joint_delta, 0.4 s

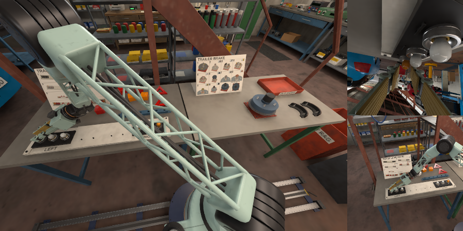R joints -49 57 92 108 53 32, 514 937 74, -23 89 -40, -97 -25 0, 35. Torso joints 111. Base. Camera 56 199 675, 63 -10 -77, -15 -99 0

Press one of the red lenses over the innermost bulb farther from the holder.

R531460462318492562500 B500500500
